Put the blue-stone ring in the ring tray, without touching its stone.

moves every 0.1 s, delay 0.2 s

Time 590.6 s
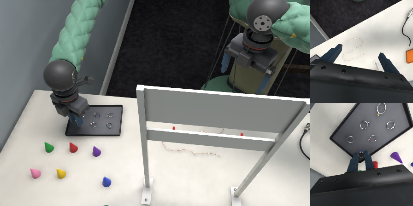C552 R431678372497600495588500453019e453610500 L560633380500600500572500431110e676595333

hold
R500498501
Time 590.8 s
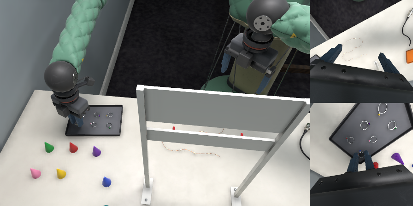C552 R431679372497600495588500453019e453610500 L561633380500600500572500430110e676595333

hold
hold
hold
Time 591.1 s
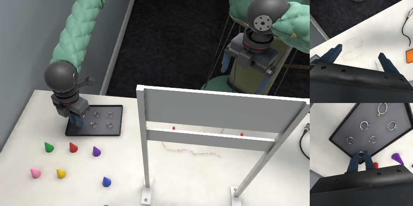C552 R431679372497600495588500453019e453610500 L561633380500600500572500431110e676595333

hold
hold
R500497503
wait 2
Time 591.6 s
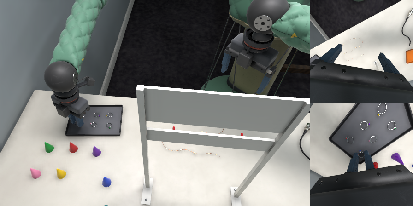C552 R431679372497600495588500453019e453610500 L561633380500600500572500431110e676595333

hold
R500503501
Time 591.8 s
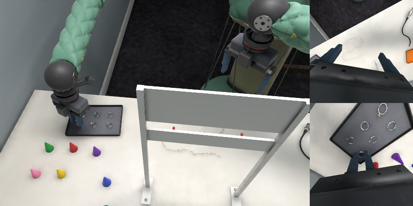C552 R431679372497600495588500453019e453610501 L561633380500600500572500431110e676595333

R500508501
R500510501
R500508501
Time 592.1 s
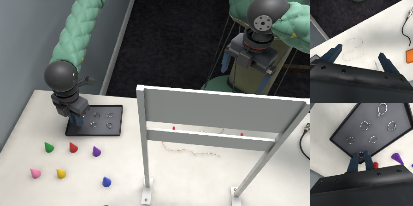C552 R431680372497600495588500453019e453611500 L561633380500600500572500431110e676595333

R500505501
R500502502
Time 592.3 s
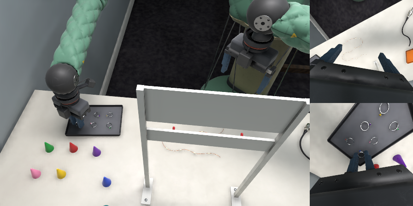C552 R431682372497600495588500453019e453612500 L561633380500600500572500431110e676595333

R500500502
hold
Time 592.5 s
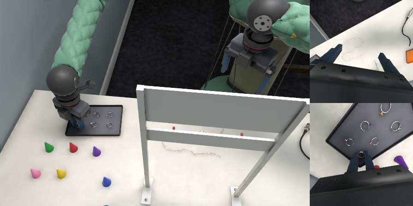C552 R431683372497600495588500453019e453613500 L561633380500600500572500431110e676595333

hold
hold
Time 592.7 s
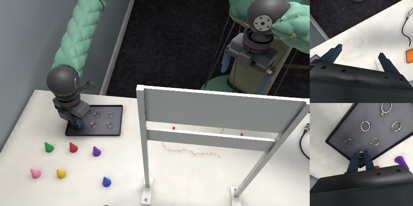C552 R430684372497600495588500453019e453613500 L561633380500600500572500431110e676595333

R501499501501500499510
hold
R500498501500500500500
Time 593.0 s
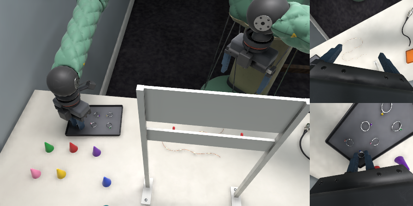C552 R431684372498600495588500453019e453613500 L561633380500600500572500431110e676595333

R500498502
hold
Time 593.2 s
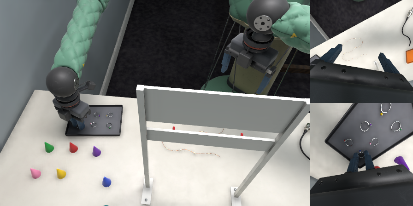C552 R431684372498600496588500453019e453613499 L561633380500600500572500431110e676595333

hold
hold
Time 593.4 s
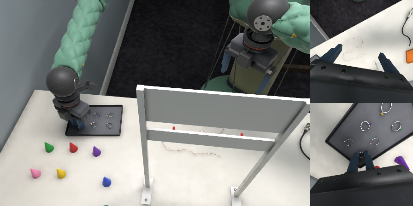C552 R431684372498600495588500453020e453613500 L561633380500600500572500431110e676595333

hold
R500496501
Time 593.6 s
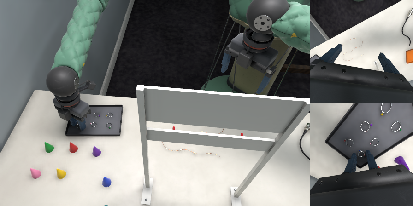C552 R431684372498600495588500453029e453613500 L561633380500600500572500431110e676595333

R500492501
R500484501
R500475502
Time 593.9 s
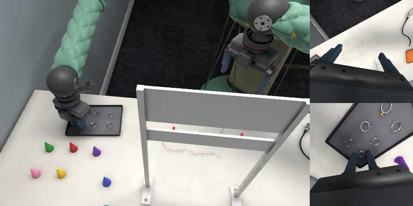C552 R431683372498600496588500453029e453612500 L561633380500600500572500431110e676595333

R500465502
R501460502
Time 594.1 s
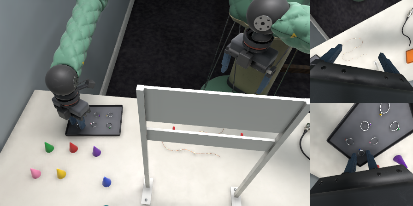C552 R431681372498600496588500453029e453611500 L561633380500600500572500431110e676595333

R501462501
R500470501
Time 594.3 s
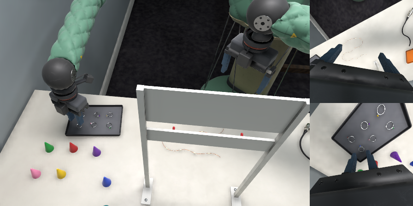C552 R431672372498600495588500453029e452606501 L561633380500600500572500431110e676595333

R500482501
R499491501
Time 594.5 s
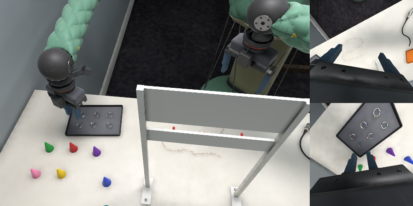C552 R431666372497600495588500453029e452604501 L561632380500600500572500431110e676595333

hold
hold
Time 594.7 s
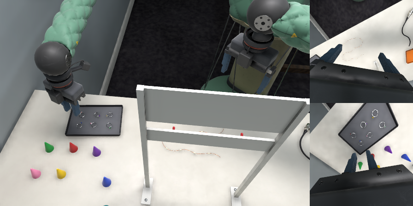C552 R431662372498600495588500453029e452602501 L561633380500600500572500431110e676595333

R501499502
hold
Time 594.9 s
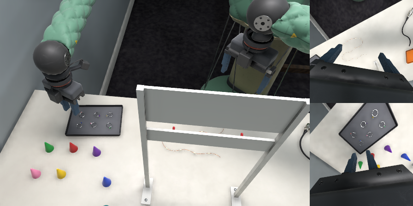C552 R430661372498600495588500453029e452602501 L561633380500600500572500431110e676595333

hold
hold
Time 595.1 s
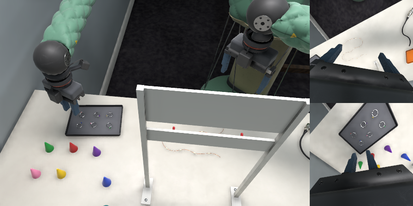C552 R430661372498600495588500453029e452602501 L561633380500600500572500431110e676595333

hold
hold
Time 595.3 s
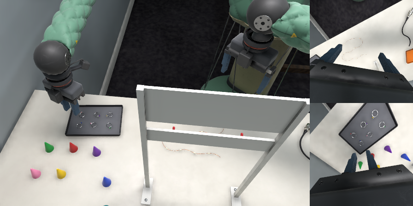C552 R431661372498600495588500453029e452602501 L561633380500600500572500431110e676595333

hold
hold
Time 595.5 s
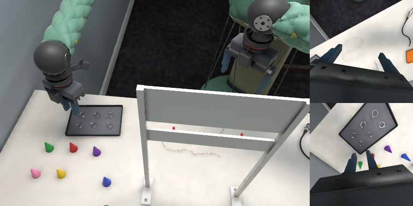C552 R431661372498600495588500453029e452602501 L561633380500600500572500431110e676595333

hold
hold
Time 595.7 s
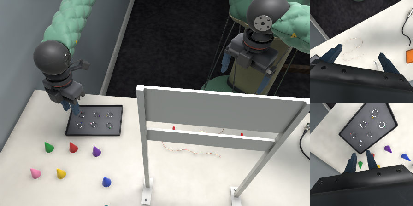C552 R431661372498600495588500453029e452602501 L561633380500600500572500431110e676595333

hold
hold
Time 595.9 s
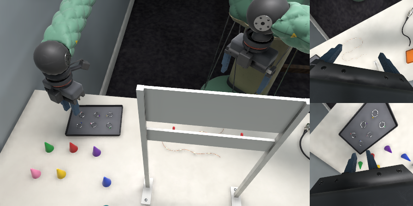C552 R431661372498600495588500453029e452602501 L561633380500600500572500431110e676595333

done
